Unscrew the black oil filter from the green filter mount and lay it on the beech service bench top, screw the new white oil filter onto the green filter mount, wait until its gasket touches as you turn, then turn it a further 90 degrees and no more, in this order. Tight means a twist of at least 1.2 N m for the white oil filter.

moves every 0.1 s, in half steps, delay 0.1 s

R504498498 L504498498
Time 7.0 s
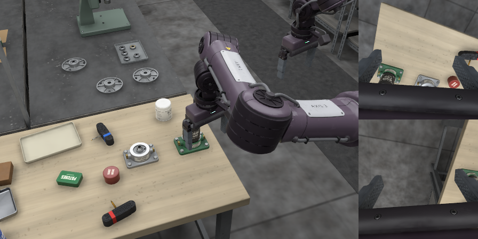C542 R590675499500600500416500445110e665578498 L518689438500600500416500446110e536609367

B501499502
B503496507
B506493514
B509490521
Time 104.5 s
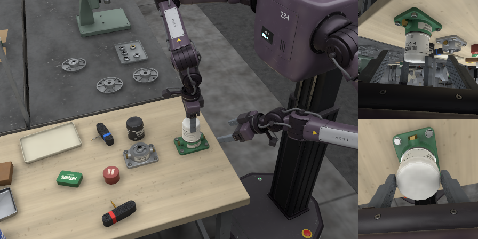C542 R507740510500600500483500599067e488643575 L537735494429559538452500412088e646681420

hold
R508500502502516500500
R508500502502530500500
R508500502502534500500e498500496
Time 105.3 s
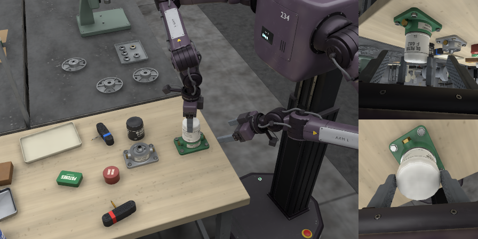C542 R507740510499600500509500600067e488643575 L537734494429559538452500412088e646681420

L480510514502486500500
L453520529502472500500
L439526543500468500500
L429532548500466500500
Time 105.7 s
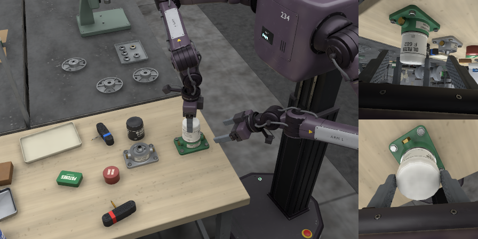C542 R507740510499600500510500600067e488643575 L531737497425559531462501408088e645689428

L425534548500466500500
L425534546498468500500
L431536536498480500500
L439534525
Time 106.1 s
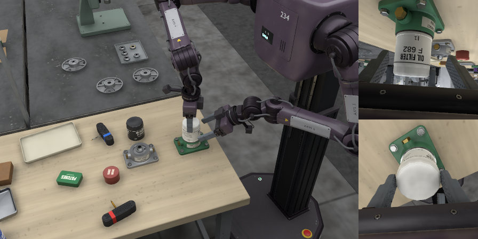C542 R507740510499600500510500600067e488643575 L514745507420559512486500401088e633705454

L454528511
L470520503
L480514502
L486510502
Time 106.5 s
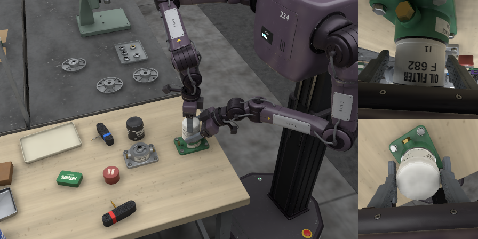C542 R507740510499600500510500600067e488643574 L503752510420559509489500401088e624708462

L494504500
L500500498
L500500498500500500460
L500500498500500500460
L500500498500500500460
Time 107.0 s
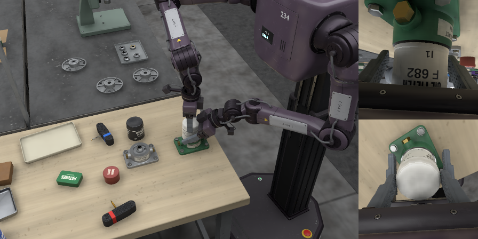C542 R507740510499600500510500599067e488643574 L501753511420559509489500401088e622708463

hold
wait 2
L500500498502500500460
L500500500502500500460
L502500504502500500490
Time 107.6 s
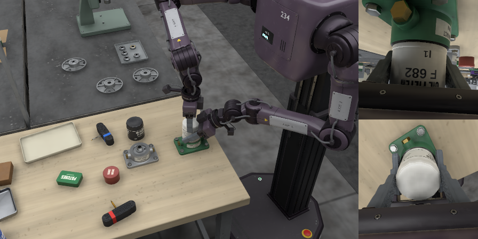C542 R507740510499600500510500599067e488643575 L501753510419559509489500401067e622708463

L502500504502500500490
L496504504502500500490
L490508504
L486512506
R508500500
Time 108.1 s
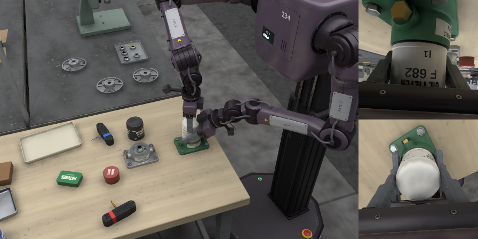C542 R507740510499600500510500599067e488643575 L501753510419559509489500401067e621708463

hold
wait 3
R508500500500514498500 L486512510502512500500
R508500500500528498500 L486512514502526500500
R508500500500532496500 L488512516502530500500
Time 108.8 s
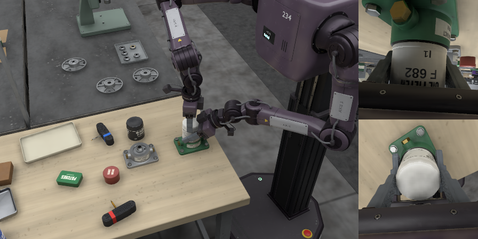C542 R507740510498600500514500599067e488644575 L501753510420559512486500401067e621708461

R508500500500532496500 L488512516500530500500
R508500500500532496500 L490512518500532500500
R506500500500532496500 L490512518500532500500
R506500500500532496500e498494494 L490512518500532500500
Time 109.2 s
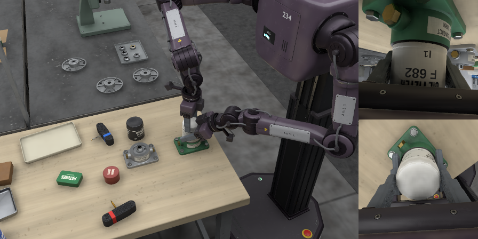C542 R507740510498600501536500593067e488645575 L501753512424559529464500407067e620707453

R506500500498532496500e496480492 L492512520500534500500
R506500500498532498500 L492510520500534500500
R506500500498532498500 L493510522500534500500
R506500500498532498500 L495510522500534500500
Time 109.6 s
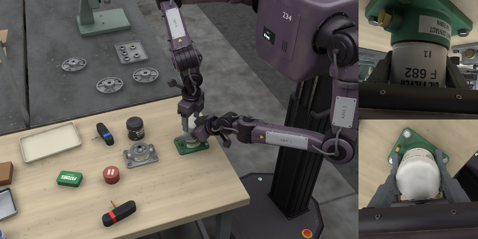C542 R507740510499600501556500583067e488643574 L502753513432559545445500417067e616706447

R506500500498532498500 L495510522500534500500
R506500500498534498500 L497510522500536500500
R506500500498534498500 L497510522500536500500
R504500500498534498500 L499510522500536500500
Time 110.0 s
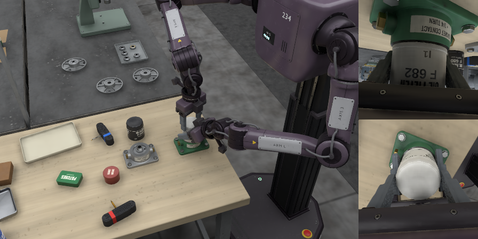C542 R507740510499600501573500568067e488644575 L503753514444558559428500431067e610704442

R504500500498534498500 L501510524500538498500
R504500500498534498500e498490494 L501510524500538498500
R504500500498534498500e496480490 L503510524500538498500
R504500500498534500500 L505510522500538498500
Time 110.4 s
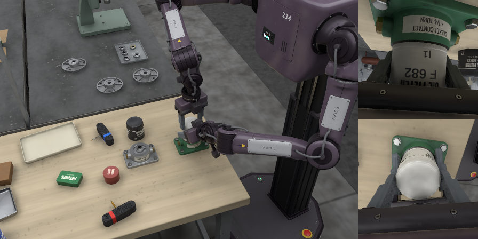C542 R507740510499600501587500550067e488644575 L504753515458558570414500449067e601702439

R504500500498532500500 L505510522500536498500
R504500500498522500500 L503510522498526498500
L502510520
hold
